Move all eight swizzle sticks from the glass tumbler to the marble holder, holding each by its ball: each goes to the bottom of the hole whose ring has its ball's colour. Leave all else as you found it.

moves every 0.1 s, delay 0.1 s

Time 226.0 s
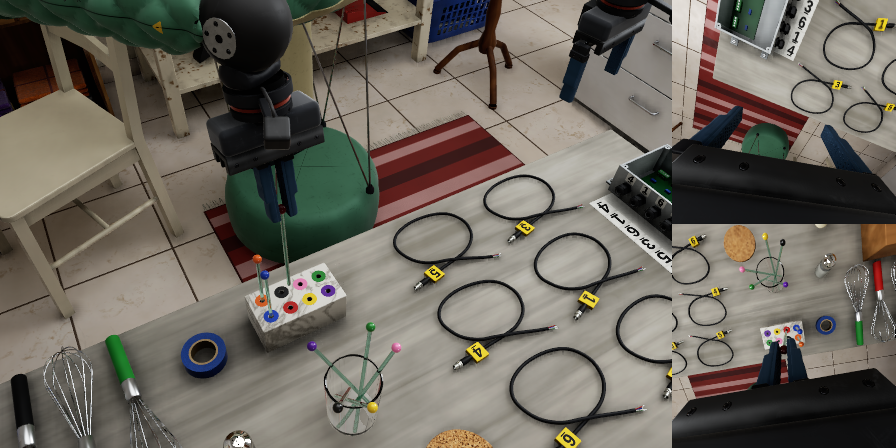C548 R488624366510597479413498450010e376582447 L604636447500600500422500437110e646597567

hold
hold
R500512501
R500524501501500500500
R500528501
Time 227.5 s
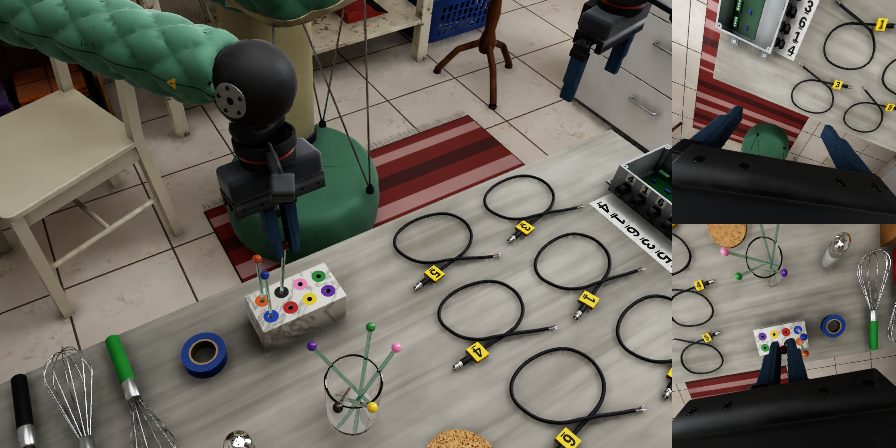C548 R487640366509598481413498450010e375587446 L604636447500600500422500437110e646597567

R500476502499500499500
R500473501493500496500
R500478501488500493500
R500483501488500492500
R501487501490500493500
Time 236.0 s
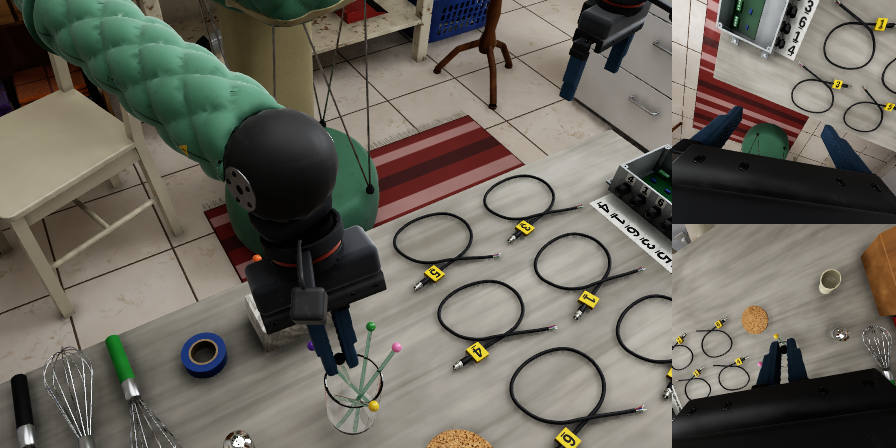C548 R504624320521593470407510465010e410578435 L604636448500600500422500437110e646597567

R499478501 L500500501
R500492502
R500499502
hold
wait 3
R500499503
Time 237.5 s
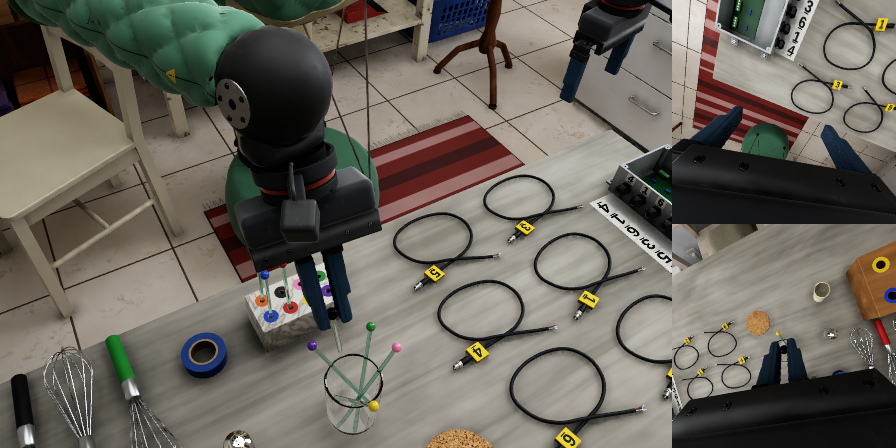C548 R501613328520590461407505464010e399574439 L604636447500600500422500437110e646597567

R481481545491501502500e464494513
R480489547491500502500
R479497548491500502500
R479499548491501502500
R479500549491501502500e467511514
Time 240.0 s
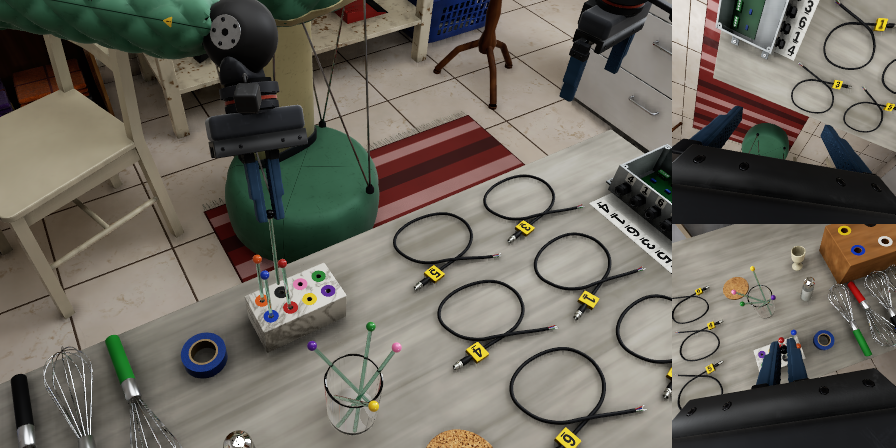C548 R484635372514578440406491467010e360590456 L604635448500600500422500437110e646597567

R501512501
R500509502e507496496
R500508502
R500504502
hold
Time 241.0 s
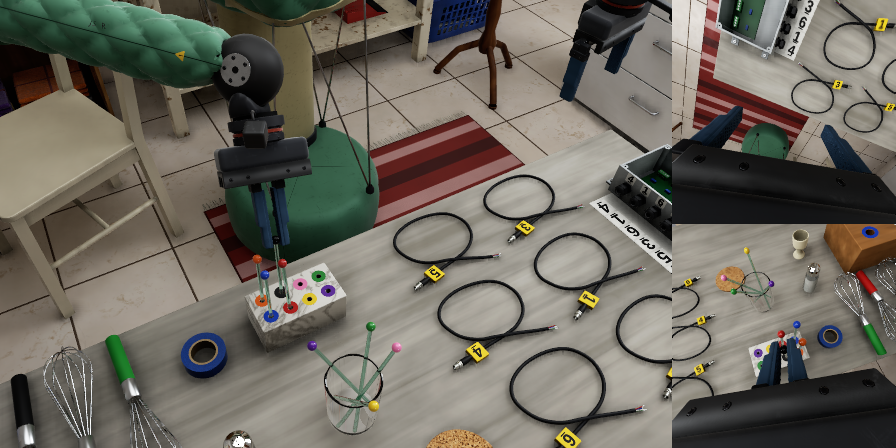C548 R484647371514578440406491467010e360592455 L604636447500600500422500437110e646597567

R500509502
R500502502
hold
hold
R500502501501500500510
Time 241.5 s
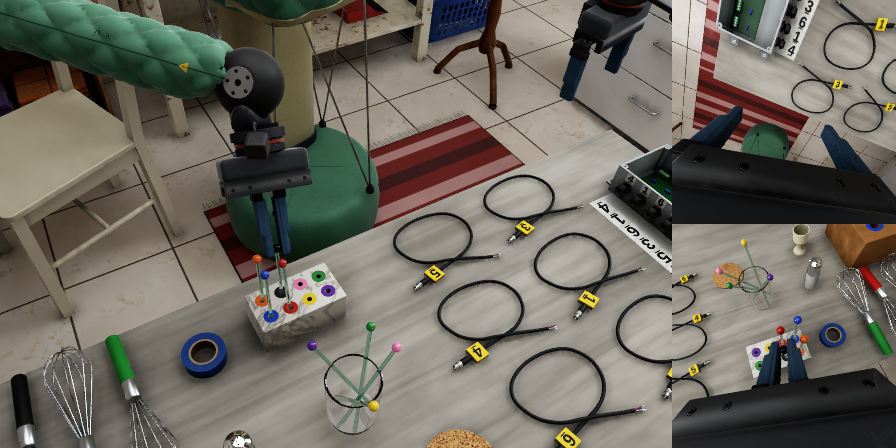C548 R484649372514578439406491467010e360593455 L604635448500600500422500437110e646597566

R500502501501500500506
hold
hold
hold
hold
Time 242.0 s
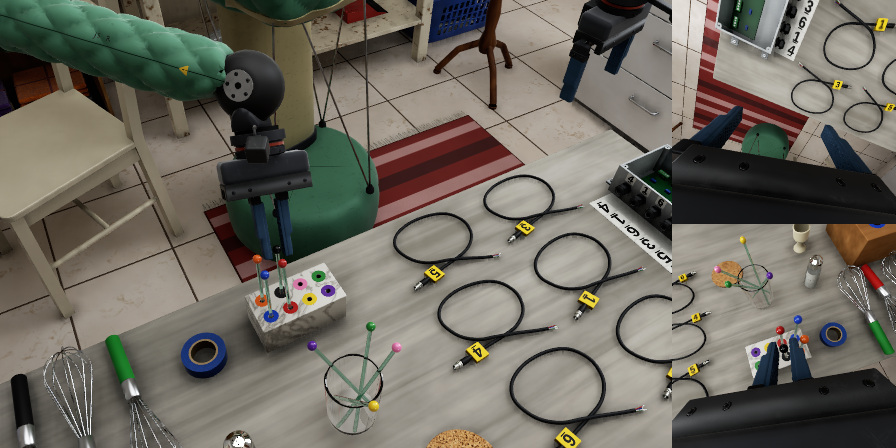C548 R484650371514579440406491466016e360593455 L604636447500600500422500437110e646597566

hold
hold
R500499502
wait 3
R500486502501500501500
R501473500502501502500e511485495
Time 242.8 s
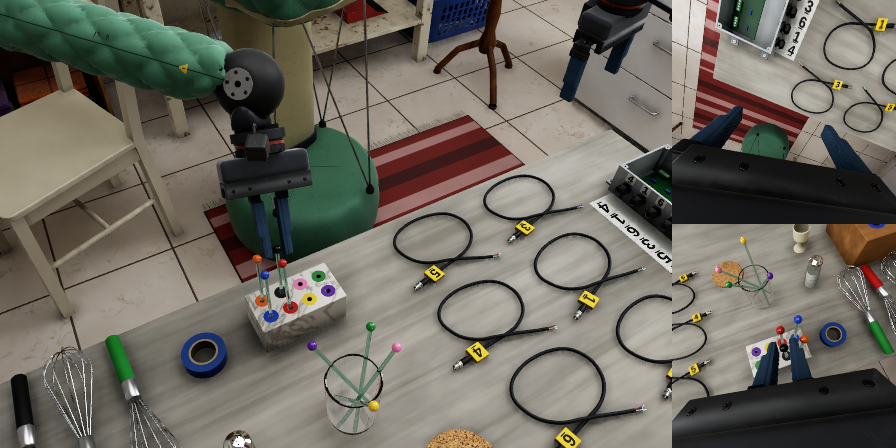C548 R484649372514579440406491466016e360592455 L604636447500600500422500437110e646597567

R509469488506504503500
R518476474511506504508
R527489465513507505500
R530500460513507506500e570476471
R530504458513507506500e576479473
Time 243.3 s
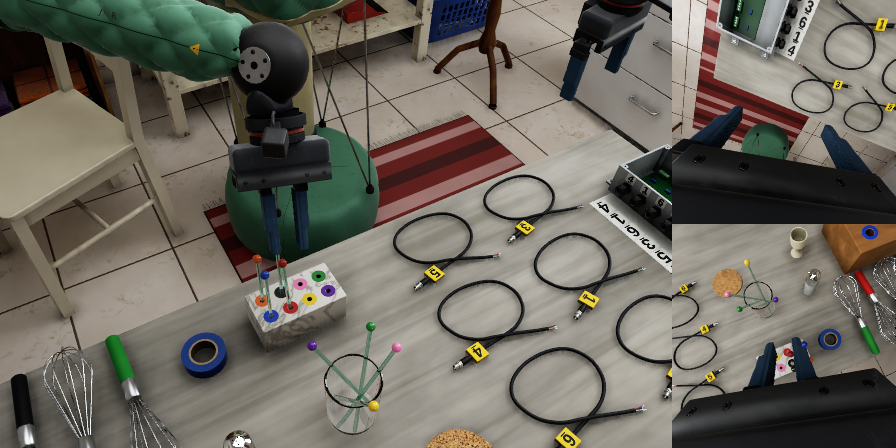C548 R492638359504588453404490473024e382580445 L604636447500600500422500437110e646597566

R529503458512507505500e578486476
R528502459512507505500e582496478
R527502460512506505500e586502481
R526503463511506505500e589507485 L499500502
R525504465510506505500e592515490
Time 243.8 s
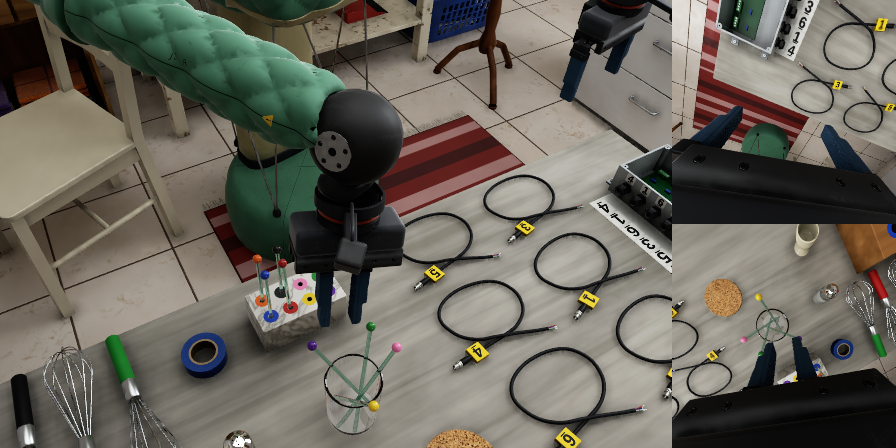C548 R506640336491597477403487482024e421577434 L604635448500600500422500437110e646597567

R521506471508505504500e589520493
R516509476507504504500
R508508485504503503500
R502505495 L500500502
hold
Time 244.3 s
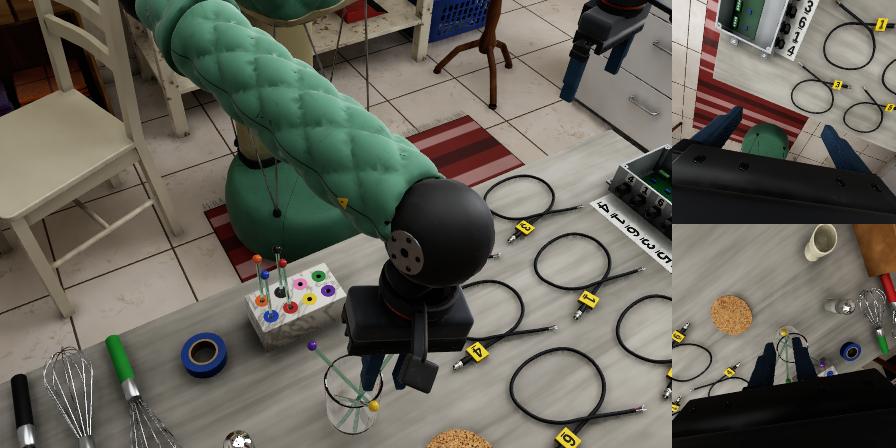C548 R515644322484598492402483488024e449584432 L604636447500600500422500437110e646597566

L499499502
R499499503500500500500
R500500502 L501501501
hold
R500500502
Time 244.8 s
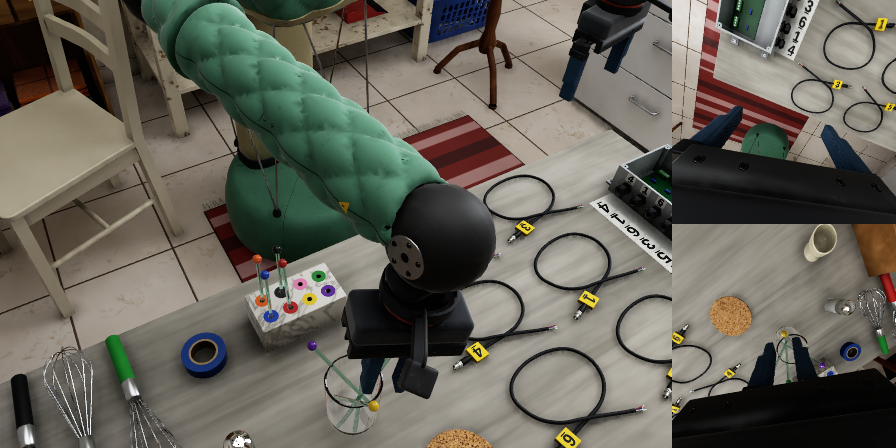C548 R515644322484598492402483487024e449584432 L604636448500600500422500437110e646597567

R497508501
R495523500
R494530499 L500500502
R495526499
R497515500500500500476
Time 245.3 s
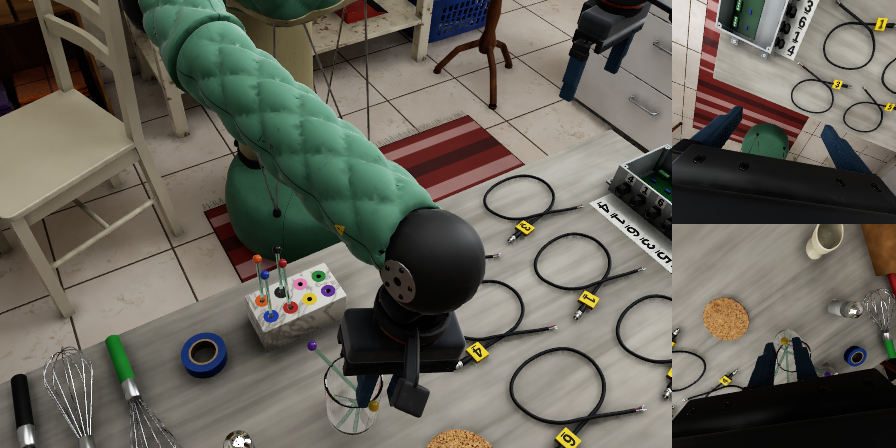C548 R513653321484598492402483488024e449589431 L604636447500600500422500437110e646597567

R499507502
R500501503
hold
hold
hold
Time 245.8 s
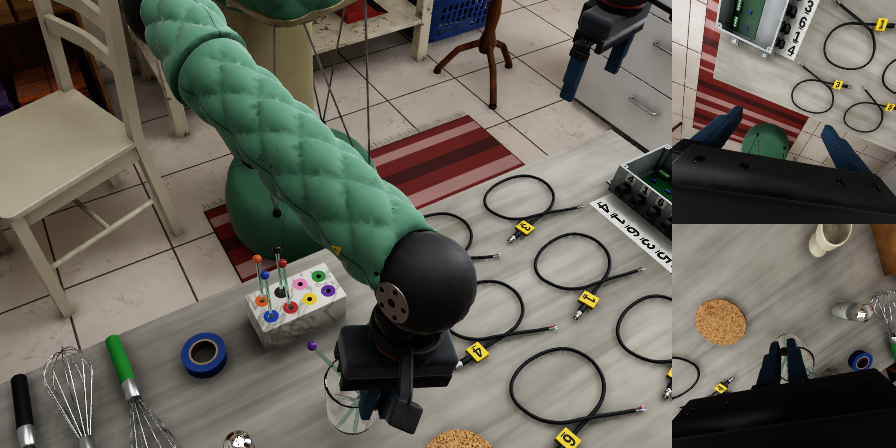C548 R513656321484598492402483487010e448590431 L604636448500600500422500437110e646597567

hold
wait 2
R499486501494500496500e500494500
R500472501489500492500
R499458501486500490500
R500450502486500490500 L499499502
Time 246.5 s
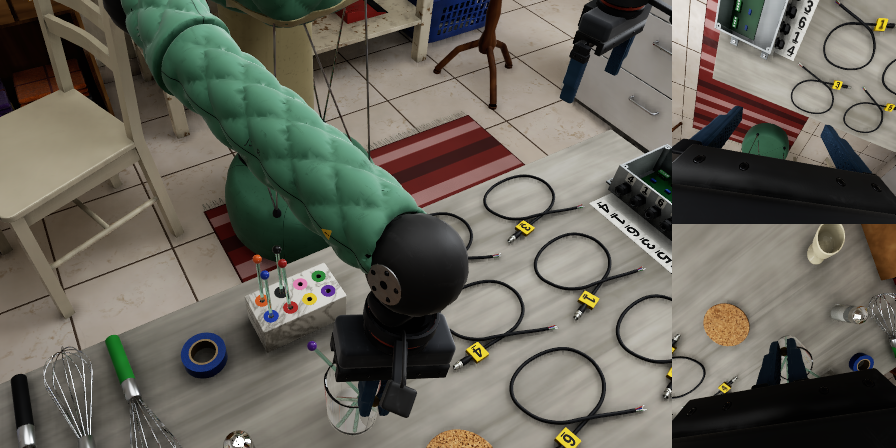C548 R513649321491598482401488489010e436583431 L604636447500600500422500437110e646597567

R500445501488500492500e483480505
R501445501490500493500e491480505 L501501501
R502452501493500495500e500485504
R500462501495500497500e506490502
R500477501
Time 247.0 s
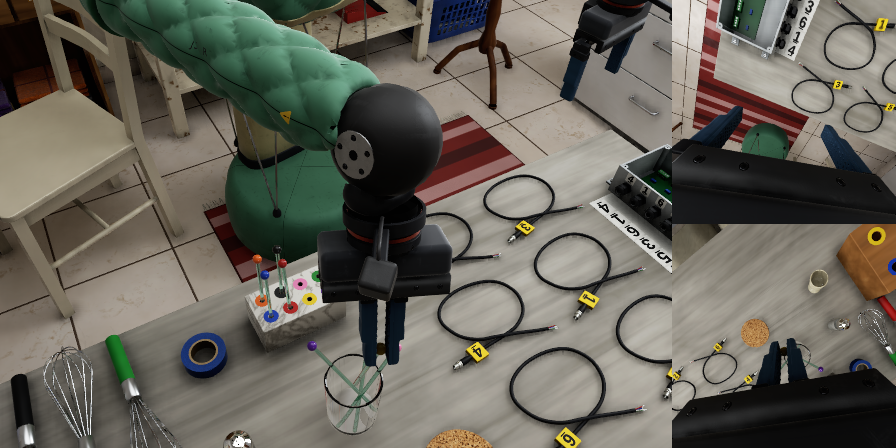C548 R514622320502593463401499490010e424572435 L605635448500600500422500437110e646597567

hold
hold
hold
R500499502 L500500502
L500500502
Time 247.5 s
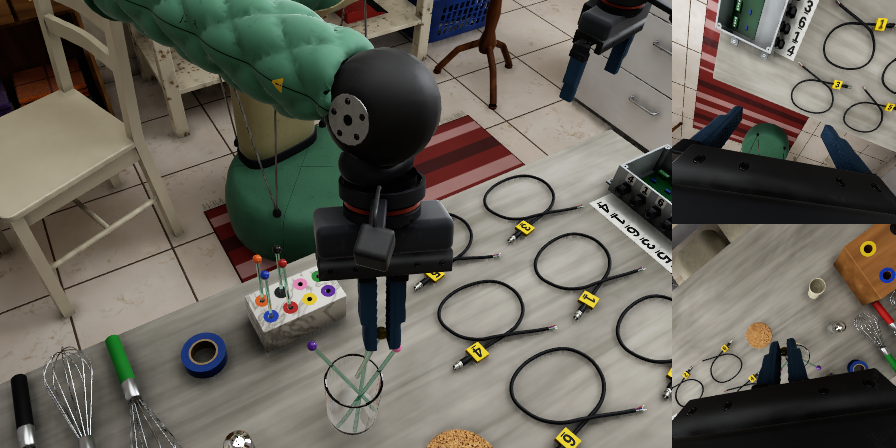C548 R513619320503593462400499490010e424571435 L604636447500600500422500437110e646597567

R497497508499500499500
R493494519497500498500
R487491530495500497500
R482488540495500496500e460497507
R480491545495500496500e456499510
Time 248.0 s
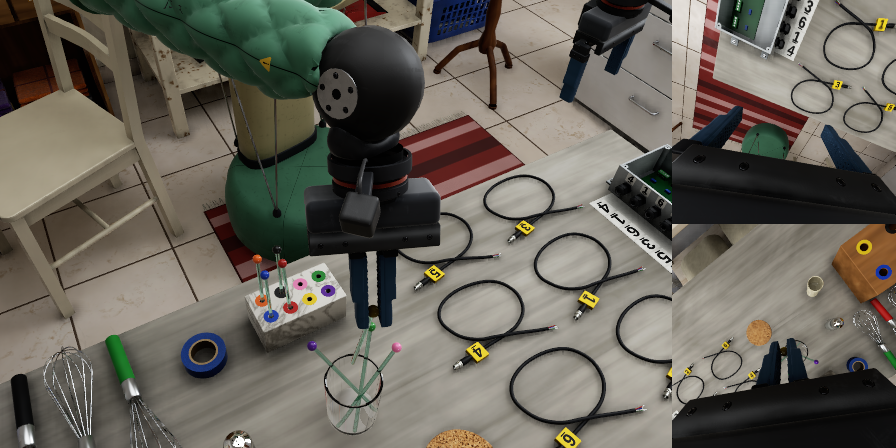C548 R510616329506590457400502490010e407569438 L604636447500600500422500437110e646597567

R481495547494500496500e458503510
R481499547494500496500e460508510
R481500547494500496500e460509512
R480502548495500496500
R479504548496500497500
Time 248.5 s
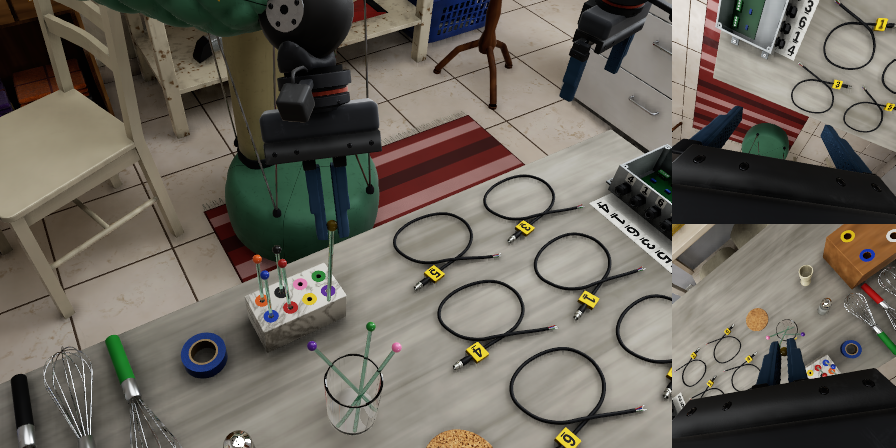C548 R500614354512583446401508489010e380573447 L604636447500600500422500437110e646597566

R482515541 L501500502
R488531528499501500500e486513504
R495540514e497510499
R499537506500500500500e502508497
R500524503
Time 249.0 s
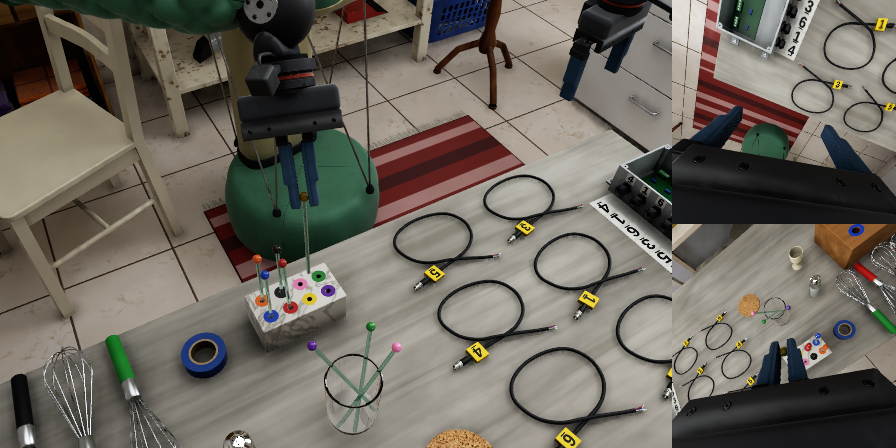C548 R494627369513581443401509490010e370581451 L605636448500600500422500437110e646597566

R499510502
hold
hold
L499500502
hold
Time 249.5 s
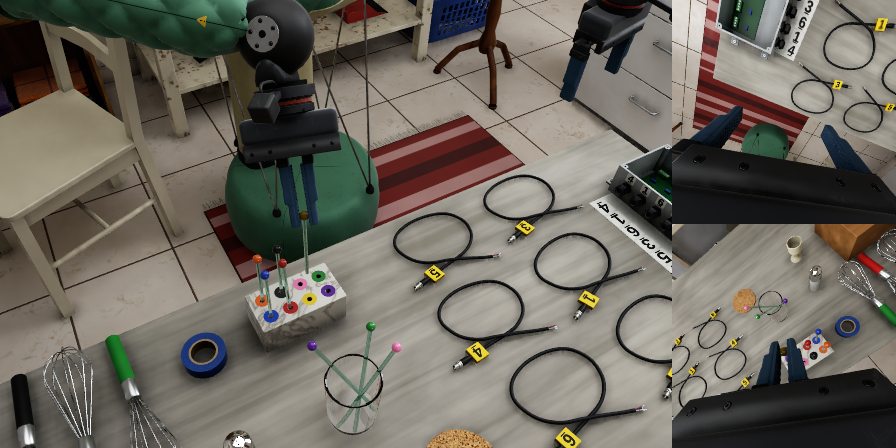C548 R494631369514581444401510490010e370582451 L604635448500600500422500437110e646597567

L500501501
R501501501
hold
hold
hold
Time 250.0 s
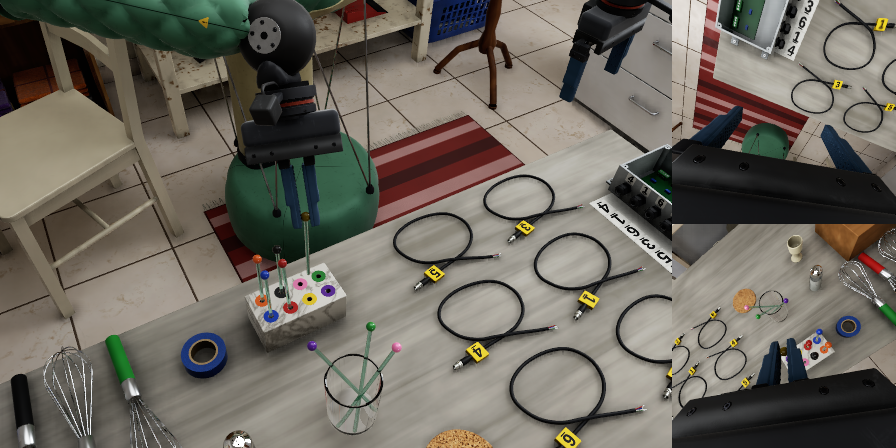C548 R494632368514581444401510490010e370582450 L604636447500600500422500437110e646597567

R500501501496500499500
R500502501491500499500
R499503501489500499500
R499502501490500499500
R500501501494501499500
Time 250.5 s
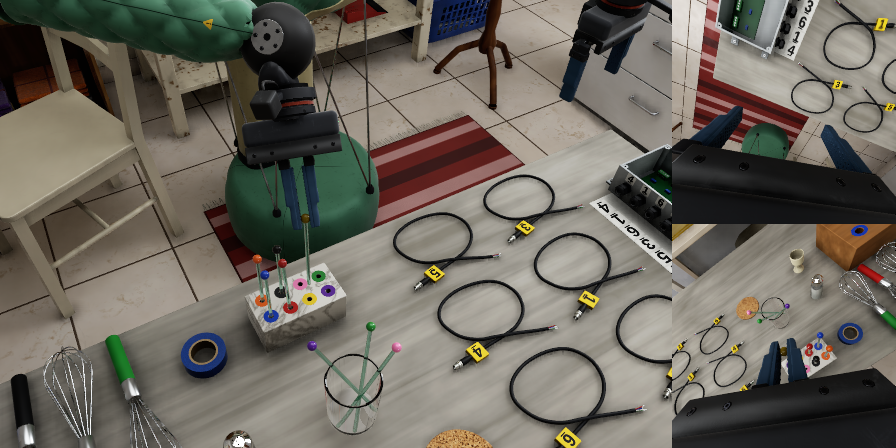C548 R494633368515573433401509488010e368584451 L604636448500600500422500437110e646597567

hold
hold
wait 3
R499500502
R498499502
hold
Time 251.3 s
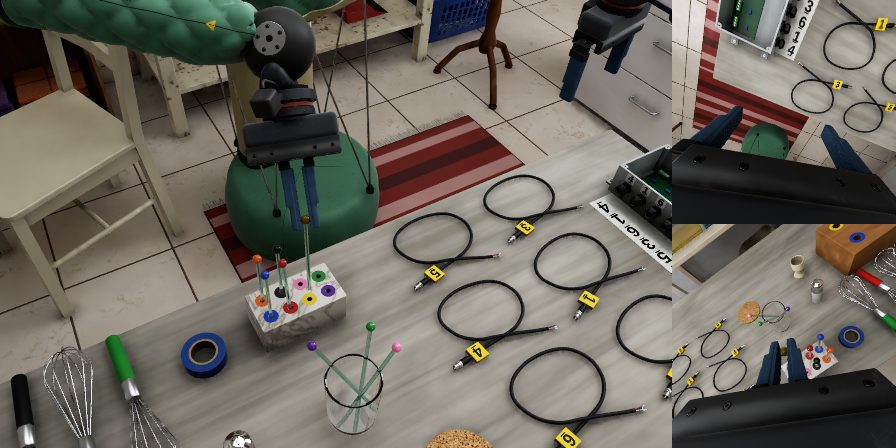C548 R494633368515572432401510489010e367585451 L604636447500600500422500437110e646597566

hold
hold
R500507501
R501513501
R500514502
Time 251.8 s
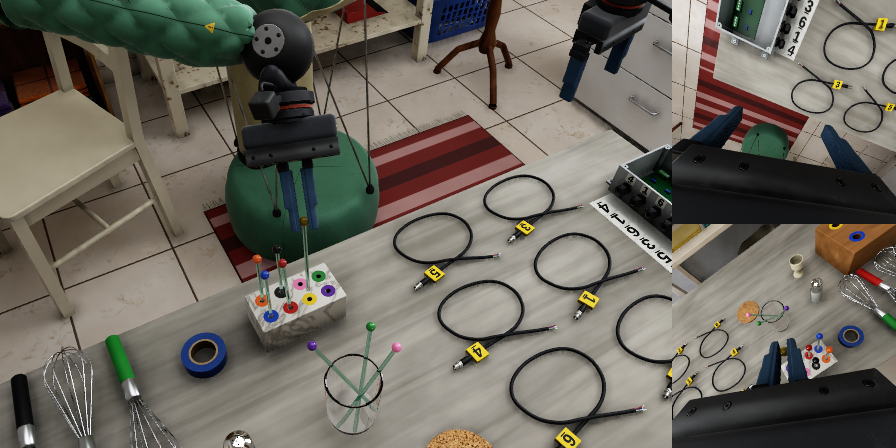C548 R494635368514572432401510489010e368586451 L604636448500600500422500437110e646597567

R500511502
R500509502e508497496
R500507501
R500504502
hold
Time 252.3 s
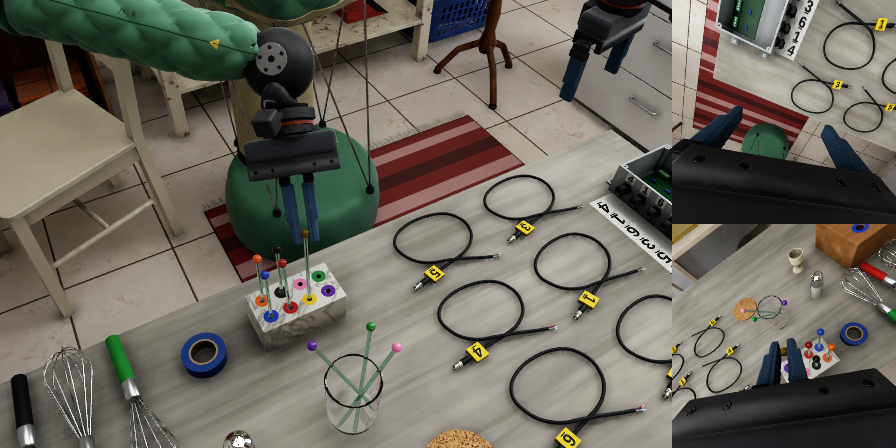C548 R494640368515572432401510489010e368586451 L604636448500600500422500437110e646597567

hold
hold
R500511501
R500522501
R500525501
R500518502499499500500e506511495
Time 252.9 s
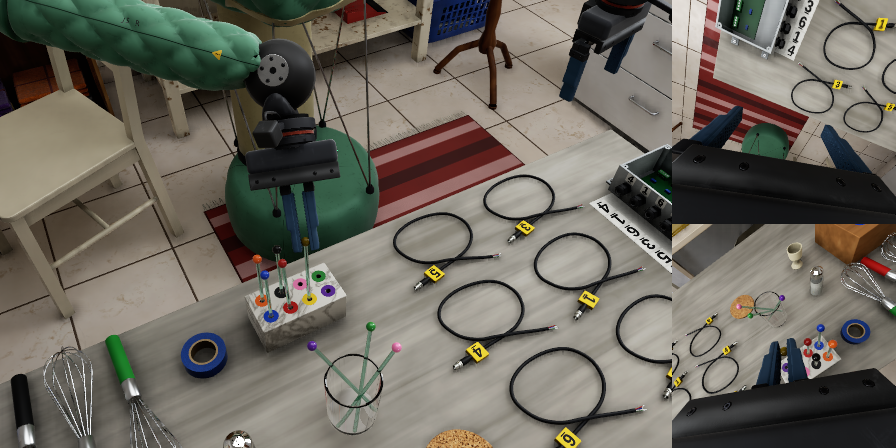C548 R494646368514572432401510489010e369588450 L604636448500600500422500437110e646597566

R500510502e505509496
Re507503496
hold
hold
R500501501501500500510
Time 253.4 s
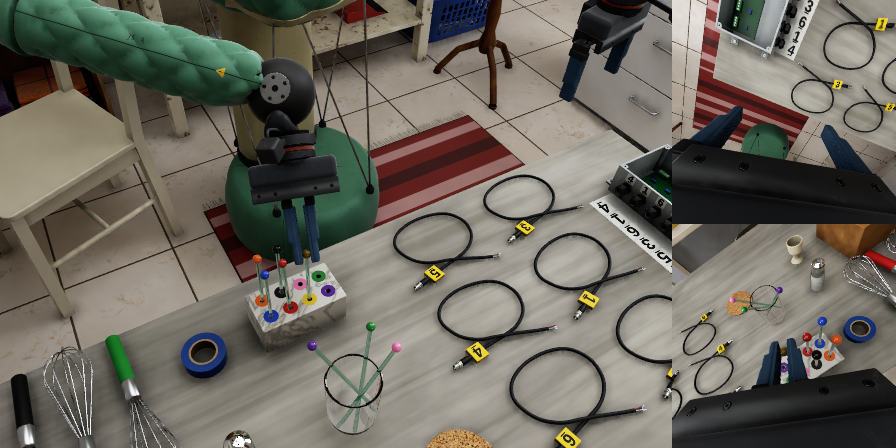C548 R494649368515571431401509488010e368591450 L604635448500600500422500437110e646597567

R500501501501500500506
hold
hold
hold
hold
